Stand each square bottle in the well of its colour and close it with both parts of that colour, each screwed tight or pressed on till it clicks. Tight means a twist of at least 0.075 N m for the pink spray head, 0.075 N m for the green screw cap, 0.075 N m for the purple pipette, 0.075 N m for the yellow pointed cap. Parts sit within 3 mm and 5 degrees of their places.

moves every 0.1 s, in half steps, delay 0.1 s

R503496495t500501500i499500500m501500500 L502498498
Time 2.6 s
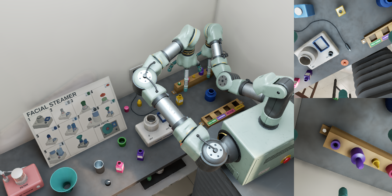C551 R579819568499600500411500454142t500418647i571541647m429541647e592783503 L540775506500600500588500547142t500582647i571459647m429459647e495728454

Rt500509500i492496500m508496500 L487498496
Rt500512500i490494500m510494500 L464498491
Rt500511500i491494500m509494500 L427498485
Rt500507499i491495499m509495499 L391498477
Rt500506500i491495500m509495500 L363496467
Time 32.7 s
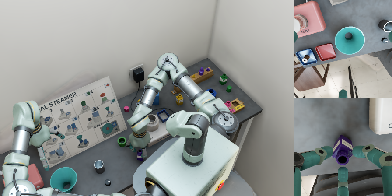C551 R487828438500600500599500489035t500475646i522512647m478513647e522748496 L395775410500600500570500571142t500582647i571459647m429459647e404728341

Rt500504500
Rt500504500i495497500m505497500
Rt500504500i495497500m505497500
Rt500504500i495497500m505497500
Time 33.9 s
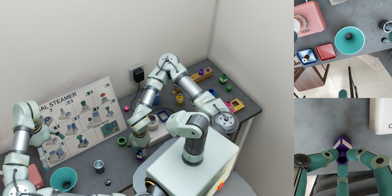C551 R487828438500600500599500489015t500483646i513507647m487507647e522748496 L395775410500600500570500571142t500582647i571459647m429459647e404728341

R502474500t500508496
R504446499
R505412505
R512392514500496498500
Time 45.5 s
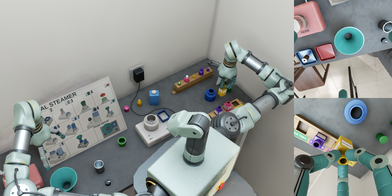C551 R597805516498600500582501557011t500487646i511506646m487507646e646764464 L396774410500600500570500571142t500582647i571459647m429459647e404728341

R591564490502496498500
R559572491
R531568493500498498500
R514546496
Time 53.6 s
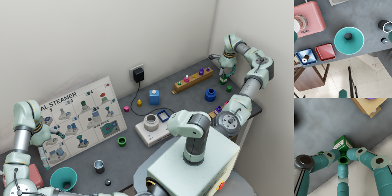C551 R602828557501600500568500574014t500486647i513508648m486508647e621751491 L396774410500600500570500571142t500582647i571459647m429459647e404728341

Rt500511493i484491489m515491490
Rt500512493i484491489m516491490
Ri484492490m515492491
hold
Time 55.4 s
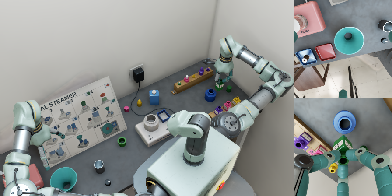C551 R586804521500600502566499575012t500487646i512506646m487508646e639760474 L396774410500600500570500571142t500582647i571459647m429459647e404728341

R438512350
R447544369496496501500e503520491
R455570394496496501500e499522496
R470582428496496501500e499522496
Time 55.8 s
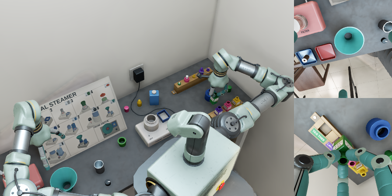C551 R578806501501600502564498576012t500487646i512506646m487508646e641762472 L396774410500600500570500571142t500582647i571459647m429459647e404728341

R483580456e500508498
R493554479e498502500
R498528490
hold
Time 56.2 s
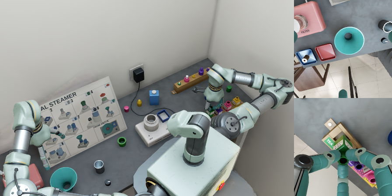C551 R574819491501600500563499578012t500487646i512506646m487508646e641764471 L396774410500600500570500571142t500582647i571459647m429459647e404728341

hold
hold
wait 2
R502498500
hold
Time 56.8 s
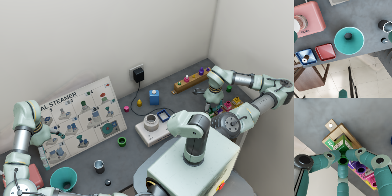C551 R574820491500600500563500578012t500487646i512506646m487508646e641765471 L396774410500600500570500571142t500582647i571459647m429459647e404728341

R502498500
hold
hold
R499504496
R499514496
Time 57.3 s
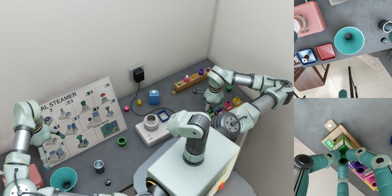C551 R574820492500600500563500578012t500487646i512506646m487508646e641765471 L396774410500600500570500571142t500582647i571459647m429459647e404728341

R499522496500500498500e497488509
R501526496e497484509
R501526496e495486509
R502526498e497488507
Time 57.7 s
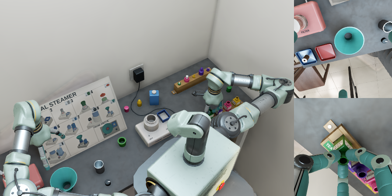C551 R574824491501600500563499578012t500487646i512506646m487508646e641763471 L396774410500600500570500571142t500582647i571459647m429459647e404728341

hold
R502508498i484493491m515491491
hold
hold
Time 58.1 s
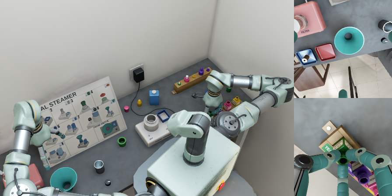C551 R574827491501600500563500578012t500487646i512507646m487507646e641762472 L396774410500600500570500571142t500582647i571459647m429459647e404728341

hold
Rt500508496i488494494m512493494
Rt500503499i496498498m504498498
Rt500499500i501500500m499500500
Rt500498500i502501500m498501500
Rt500497500i502502500m497501500
Rt500496500i503502500m497502500
R500498498t500494500i505503500m496503500
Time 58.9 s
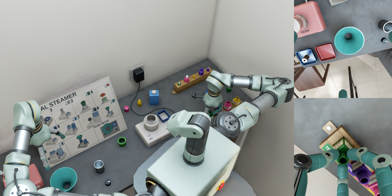C551 R574827491501600500563500578018t500484646i514508646m484509646e641762471 L396774410500600500570500571142t500582647i571459647m429459647e404728341

Rt500495500
Rt500496500
Ri502501500
hold
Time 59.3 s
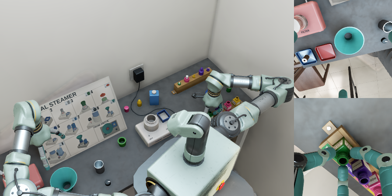C551 R574827491501600500563500578029t500477646i519511646m481511646e641762472 L396774410500600500570500571142t500582647i571459647m429459647e404728341

hold
R500478500t500495500i504503500m496502500
R499460504
R490446524502498502500
R479442548500496502500
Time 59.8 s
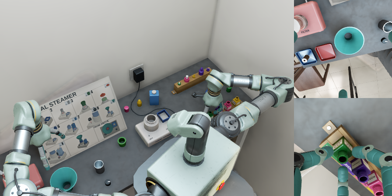C551 R574825492501600500563499577036t500473646i522513646m478513646e641762472 L396774410500600500570500571142t500582647i571459647m429459647e404728341

R466446582500492500500i501500500
R454452608500488500500
R447462626500486500500
R444470634502486502500
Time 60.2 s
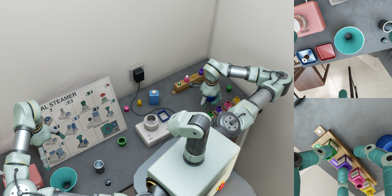C551 R568816505501600500560500580039t500472646i524514646m477513646e632755482 L396774410500600500570500572142t500582647i571459647m429459647e404728341

R445480636502488502500
R445486636502488502500
R445494636502486500500e394454570
R444504634502486500500e385458567
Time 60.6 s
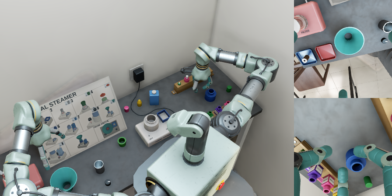C551 R560813524500600500554500584039t500472646i524514646m477513646e622750491 L396775410500600500570500571142t500582647i571459647m429459647e404728341

R449518626502488500500
R456532608502490502500
R471544573
R484548541
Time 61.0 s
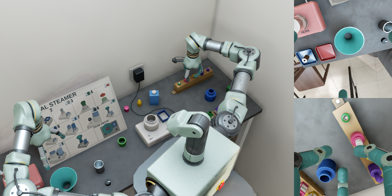C551 R551816547500600499548501588039t500472646i524514646m477513646e602745502 L395775410500600500570500571142t500582647i571459647m429459647e404728341

R495536517
hold
R502504498502500500500
R501498496
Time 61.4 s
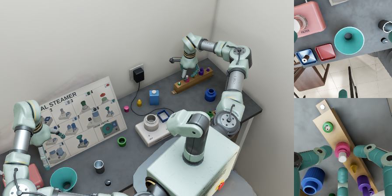C551 R549822551500600500547500588039t500472646i524514646m477513646e599746503 L396774410500600500570500571142t500582647i571459647m429459647e404728341

hold
hold
R501508496
R501518496
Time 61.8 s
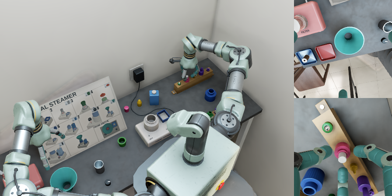C551 R549823551500600500547500588039t500472646i524514646m477513646e599746503 L395774410500600500570500571142t500582647i571459647m429459647e404728341

R501528496
R499530496
R499522496
hold
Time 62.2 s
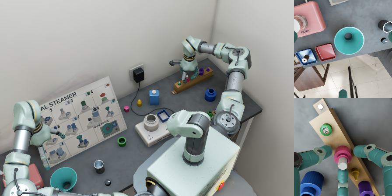C551 R549828551500600500547500588039t500472646i524514646m477513646e598748503 L396774410500600500570500571142t500582647i571459647m429459647e404728341

hold
Rt500503500i497498500m503499500
Ri496498500m503498500
Rt500504500i496498500m503498500
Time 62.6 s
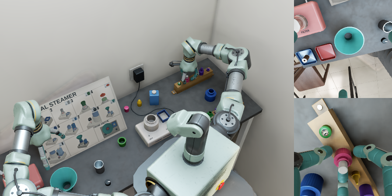C551 R549828551500600500547500588034t500475646i522513646m478513646e598749503 L396774410500600500570500571142t500582647i571459647m429459647e404728341

Rt500504500i496498500m503498500
Ri496498500m503498500
Rt500504500i496498500m503498500
Ri496497500m504498500
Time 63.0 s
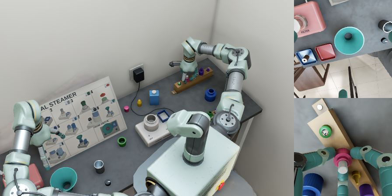C551 R549828551500600500547500588027t500478646i518511647m481511646e598749503 L396774410500600500570500571142t500582647i571459647m429459647e404728341

Rt500501500i497498499m502499499
Rt500504498i493496496m507497497
Rt500507497i489494494m510494495
Rt500508496m510494495
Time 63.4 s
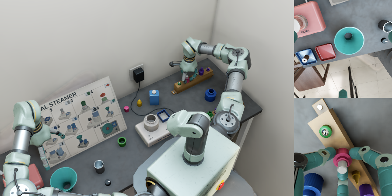C551 R549828551500600500547500588025t500479646i517510646m482510646e598749503 L396774410500600500570500571142t500582647i571459647m429459647e404728341

Rt500506497i492496496m508496496
hold
Ri493495496
hold
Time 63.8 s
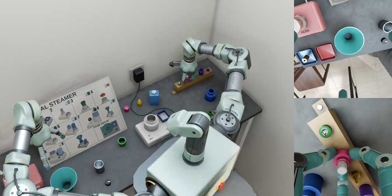C551 R549828551500600500547500588024t500479646i517510646m482510646e598749503 L396774410500600500570500571142t500582647i571459647m429459647e404728341

hold
R500472498
R500446498
R501418496
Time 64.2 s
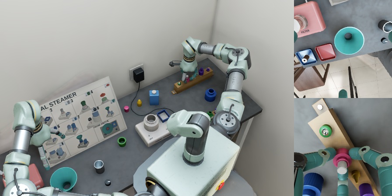C551 R549826551500600500547500588025t500479646i517509646m482510646e599748503 L396774410500600500570500571142t500582647i571459647m429459647e404728341

R507408491
R528412473502496500500
R553424451500494500500
R583440424500490500500
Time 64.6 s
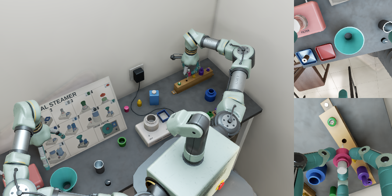C551 R551814549500600501546499589025t500479646i517509646m482510646e602744502 L395774410500600500570500571142t500582647i571459647m429459647e404728341

R606452404500488500500t500507497i491496496m508494496
R619464392500486500500i490495496m509494496
R624472387498486500500
R626480387498486498500
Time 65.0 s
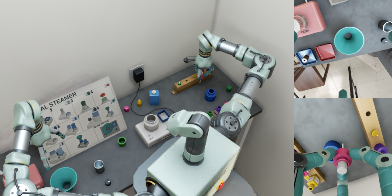C551 R568806535499600501540499592024t500479646i516510646m482510646e621747492 L396774410500600500570500571142t500582647i571459647m429459647e404728341

R624488387498486498500
R624500389498486498500
R619508394500486498500e590532378
R599520411e574508391
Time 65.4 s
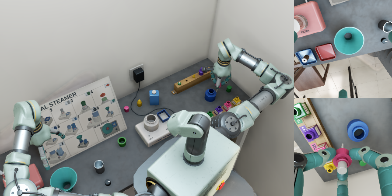C551 R587805518499600501533499594024t500479646i516510646m482510646e639760475 L396774410500600500570500572142t500582647i571459647m429459647e404728341

R573526434500494498500e550492419
R540522461e527492453
Re513492480
hold
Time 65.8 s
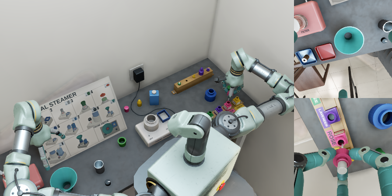C551 R599809507500600501529499596024t500479646i516510646m482510646e649761458 L396774410500600500570500572142t500582647i571459647m429459647e404728341

R502500498
hold
hold
R501504496
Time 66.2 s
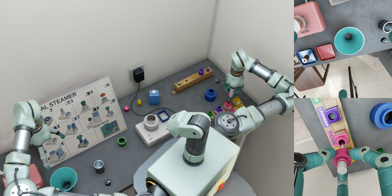C551 R599809507500600500529500596024t500479646i516510646m482510646e650761458 L396774410500600500570500571142t500582647i571459647m429459647e404728341

R501514496
R501530496
R502544498
R502552498e498520498
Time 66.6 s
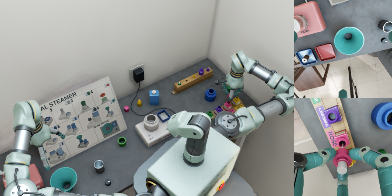C551 R599812507500600500529500596024t500479646i516510646m482510646e650761458 L396774410500600500570500571142t500582647i571459647m429459647e404728341

R502552498e496520501
R502542498e496518501
R500530498e496512503
R499520496500498500500i492494496
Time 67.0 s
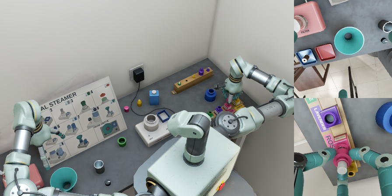C551 R600821507500600500529500596024t500479646i516510646m482510646e650764457 L396774410500600500570500571142t500582647i571459647m429459647e404728341

R499516496
R499516496
R500514498
R502510498
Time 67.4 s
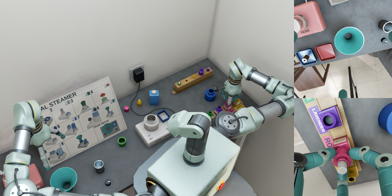C551 R599824507500600500529500596024t500479646i517509646m482510646e649765457 L396774410500600500570500571142t500582647i571459647m429459647e404728341

R502504498
hold
hold
R500500498500526500500
R502500498500554500500e494518503
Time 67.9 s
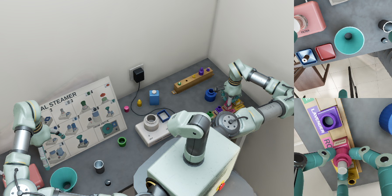C551 R599825507500600500529500596024t500479646i517509646m482509646e649765457 L395774410500600500570500571142t500582647i571459647m429459647e404728341

R502500498500592500500
R501500496500620500500e492538499
R499500496500638500500
R499500496500648500500
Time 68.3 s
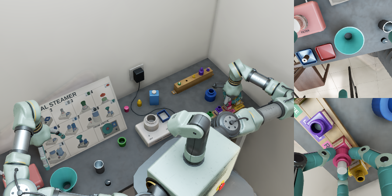C551 R600825507500600500570500571024t500479646i517509646m482510646e649770456 L396774410500600500570500571142t500582647i571459647m429459647e404728341

R500500498500650500500e494518503
R500500498500650500500i491496496
R500500498500650500500e498504502
R499500496500650500500e500498502
